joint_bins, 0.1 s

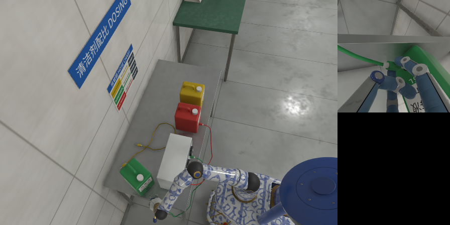R joints -5 63 44 85 96 -68 -78, 607 202 886, 39 -35 -85, 83 -25 49, 22, tips 0 28 103, 15 2 150, -14 3 150. Torso joints 583. Base. Camera 292 474 2559, 21 -49 -85, -96 -28 -8

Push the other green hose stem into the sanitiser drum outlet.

126 134 127 117 129 126 125 13 128 128 128 128 128 128 128 128 128 128 128 128 128
